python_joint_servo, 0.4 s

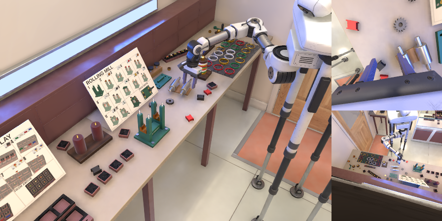R joints 72 99 -94 114 -81 75 -21, 690 -95 122, 7 11 -99, 88 -47 1, 55. Torso joints 632. Base. Camera 518 1251 1110, 17 -73 -66, -97 -22 0
arm.servo_j([1.261, 1.736, -1.648, 1.993, -1.415, 1.310, -0.375])
arm.gripper.move(0.055)
torso.move(0.632)
base.move(0.000, 0.000, 0.000)

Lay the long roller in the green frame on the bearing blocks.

arm.servo_j([1.227, 1.714, -1.728, 1.788, -1.456, 1.377, -0.819])
